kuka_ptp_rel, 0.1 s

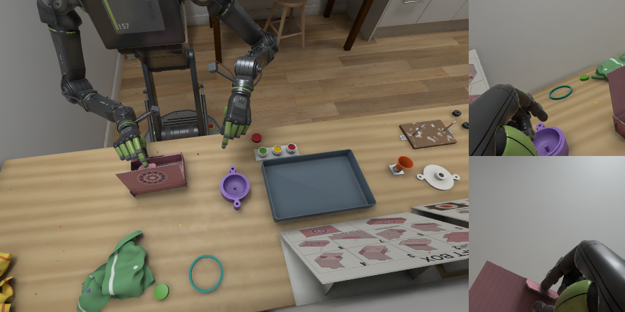R joints 15 18 -46 103 -77 -30 101, 535 -2 142, 85 35 -38, 40 3 92, 5, tips 15 34 124, 15 64 126, 7 44 74, -10 41 66, -22 39 59. L joints 3 45 -3 125 43 -51 30, 475 231 143, 34 -39 -85, -92 5 -39, 40, tips 15 -9 124, 14 -85 125, 6 -44 74, -10 -40 66, -21 -39 60. Torso joints 370. Base. Camera 903 205 749, -51 7 -86, 14 99 0

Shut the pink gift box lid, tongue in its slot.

R: GRIP(0.0)
L: GRIP(40.0)
